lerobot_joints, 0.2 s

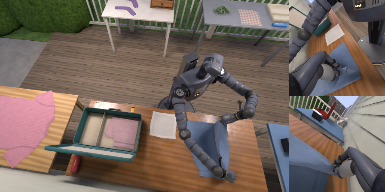R joints 79 27 -62 40 101 -58 -45, 765 -206 133, 15 19 -97, 67 70 24, 0, tips 17 35 124, 21 50 125, 6 49 127, -12 47 122, -27 49 110. L joints 83 23 -62 99 107 -95 -41, 432 16 217, 9 12 -99, 49 86 15, 0, tips 14 -37 125, 22 -51 126, 3 -51 125, -12 -47 122, -27 -49 110. Torso joints 575. Base. Camera 441 -757 1392, -41 23 -88, 49 87 0
{"right_j1.pos": 79.1, "right_j2.pos": 26.9, "right_j3.pos": -61.7, "right_j4.pos": 39.9, "right_j5.pos": 100.6, "right_j6.pos": -58.3, "right_j7.pos": -44.8, "right_grip.pos": 0, "right_thumb_x.pos": 16.6, "right_thumb_y.pos": 34.7, "right_thumb_z.pos": 124.5, "right_index_x.pos": 21.4, "right_index_y.pos": 49.5, "right_index_z.pos": 125.4, "right_middle_x.pos": 6.1, "right_middle_y.pos": 49.4, "right_middle_z.pos": 126.7, "right_ring_x.pos": -12.4, "right_ring_y.pos": 47.1, "right_ring_z.pos": 122.0, "right_little_x.pos": -27.2, "right_little_y.pos": 48.6, "right_little_z.pos": 109.5, "left_j1.pos": 83.4, "left_j2.pos": 22.8, "left_j3.pos": -61.5, "left_j4.pos": 98.6, "left_j5.pos": 106.8, "left_j6.pos": -94.7, "left_j7.pos": -41.0, "left_grip.pos": 0, "left_thumb_x.pos": 14.3, "left_thumb_y.pos": -37.1, "left_thumb_z.pos": 124.8, "left_index_x.pos": 21.8, "left_index_y.pos": -51.1, "left_index_z.pos": 125.9, "left_middle_x.pos": 2.9, "left_middle_y.pos": -51.1, "left_middle_z.pos": 125.2, "left_ring_x.pos": -12.4, "left_ring_y.pos": -46.6, "left_ring_z.pos": 121.9, "left_little_x.pos": -27.2, "left_little_y.pos": -49.3, "left_little_z.pos": 109.5, "t1.pos": 574.6, "forward.pos": 0.0, "left.pos": 0.0, "turn_left.pos": 0.0}

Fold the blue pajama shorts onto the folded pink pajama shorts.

{"right_j1.pos": 78.0, "right_j2.pos": 29.5, "right_j3.pos": -61.0, "right_j4.pos": 43.2, "right_j5.pos": 101.0, "right_j6.pos": -58.4, "right_j7.pos": -44.3, "right_grip.pos": 0, "right_thumb_x.pos": 19.8, "right_thumb_y.pos": 72.0, "right_thumb_z.pos": 105.5, "right_index_x.pos": 18.5, "right_index_y.pos": 28.0, "right_index_z.pos": 114.7, "right_middle_x.pos": 5.5, "right_middle_y.pos": 36.6, "right_middle_z.pos": 119.2, "right_ring_x.pos": -12.4, "right_ring_y.pos": 47.0, "right_ring_z.pos": 122.0, "right_little_x.pos": -27.1, "right_little_y.pos": 48.6, "right_little_z.pos": 109.5, "left_j1.pos": 83.5, "left_j2.pos": 21.1, "left_j3.pos": -62.2, "left_j4.pos": 100.1, "left_j5.pos": 106.0, "left_j6.pos": -93.8, "left_j7.pos": -38.2, "left_grip.pos": 0, "left_thumb_x.pos": 20.3, "left_thumb_y.pos": -74.8, "left_thumb_z.pos": 105.0, "left_index_x.pos": 19.1, "left_index_y.pos": -30.6, "left_index_z.pos": 115.8, "left_middle_x.pos": 4.9, "left_middle_y.pos": -41.5, "left_middle_z.pos": 120.0, "left_ring_x.pos": -12.4, "left_ring_y.pos": -47.3, "left_ring_z.pos": 121.9, "left_little_x.pos": -27.1, "left_little_y.pos": -49.3, "left_little_z.pos": 109.5, "t1.pos": 574.6, "forward.pos": 0.0, "left.pos": 0.0, "turn_left.pos": 0.0}
